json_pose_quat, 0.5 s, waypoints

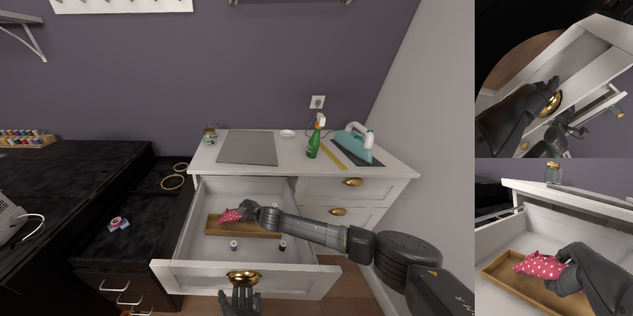R 606 13 75, 9 45 -89, 99 6 13, 24, tips 17 28 125, 21 66 126, 4 68 126, -13 61 122, -28 67 110. L 342 8 189, 98 1 22, -22 -1 98, 0, tips 64 -96 79, 23 -81 105, 5 -84 111, -14 -79 106, -23 -37 54. Base. Camera 155 3 681, 84 4 -55, 4 -100 -1
{"right": {"position": [0.606, 0.013, 0.075], "rotation": [0.121, -0.656, -0.717, -0.203], "gripper": 0.024, "thumb": [0.017, 0.028, 0.125], "index": [0.021, 0.066, 0.126], "middle": [0.004, 0.068, 0.126], "ring": [-0.013, 0.061, 0.122], "little": [-0.028, 0.067, 0.110]}, "left": {"position": [0.342, 0.008, 0.189], "rotation": [0.549, 0.441, 0.442, 0.555], "gripper": 0.000, "thumb": [0.064, -0.096, 0.079], "index": [0.023, -0.081, 0.105], "middle": [0.005, -0.084, 0.111], "ring": [-0.014, -0.079, 0.106], "little": [-0.023, -0.037, 0.054]}, "base": [0.000, 0.000, 0.000]}

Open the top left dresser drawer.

{"right": {"position": [0.606, 0.009, 0.063], "rotation": [0.085, -0.665, -0.717, -0.190], "gripper": 0.021, "thumb": [0.018, 0.030, 0.124], "index": [0.021, 0.064, 0.125], "middle": [0.004, 0.067, 0.126]}, "left": {"position": [0.341, 0.008, 0.189], "rotation": [0.547, 0.447, 0.444, 0.552], "thumb": [0.064, -0.096, 0.080], "ring": [-0.013, -0.078, 0.106]}}
